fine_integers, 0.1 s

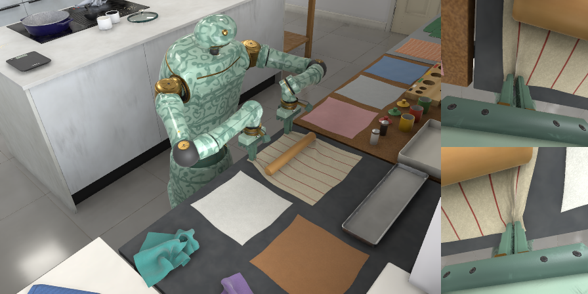R 457 -117 793, 1 -1 -100, 1 -100 1, 3. L 457 117 793, 1 0 -100, 1 -100 0, 7. Base. Camera 1233 -1026 1734, -58 55 -60, 72 69 -6
45720,-11738,79325,31362,81,88,273,45677,11725,79348,31403,161,82,698,0,0,0

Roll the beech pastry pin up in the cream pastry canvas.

45714,-11312,79071,31362,79,46,120,45728,11339,79043,31408,176,42,364,12,10,1
